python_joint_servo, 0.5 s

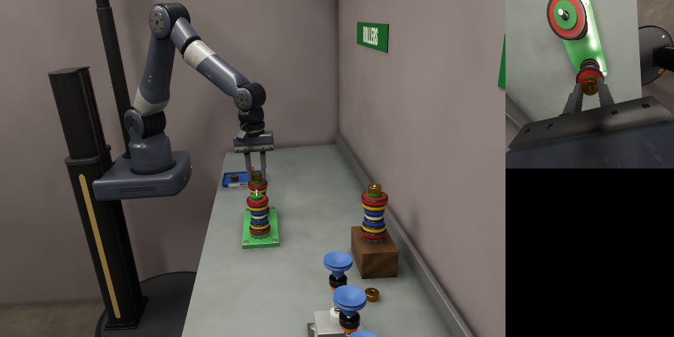R joints 34 37 87 0 56 -123, 439 -259 152, 0 -1 -100, -100 2 0, 29. Torso joints 520. Base. Camera 487 -1329 580, -5 93 -36, 100 2 -9
arm.servo_j([0.597, 0.640, 1.512, -0.005, 0.986, -2.145])
arm.gripper.move(0.029)
torso.move(0.520)
base.move(0.000, 0.000, 0.000)

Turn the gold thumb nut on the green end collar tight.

arm.servo_j([0.597, 0.641, 1.511, -0.001, 0.983, -1.049])
arm.gripper.move(0.016)
